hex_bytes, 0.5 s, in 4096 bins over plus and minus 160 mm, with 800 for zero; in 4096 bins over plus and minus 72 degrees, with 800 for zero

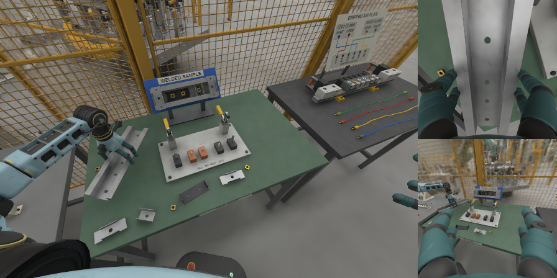R 368 254 135, -61 21 76, 78 3 62, 112, tips 19 -66 131, 19 66 131, -19 66 131, -19 -66 131. L -366 574 376, 0 100 0, 99 0 -16, 97, tips 19 57 132, 19 -57 132, -19 -57 132, -19 57 132. Base. Camera 1506, 0 78 63, 100 0 0

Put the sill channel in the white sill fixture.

8008008008008008000008008008008008008008008008008008008009E0BD24428007F9A5B429800800800800800800800800800800800800800800800
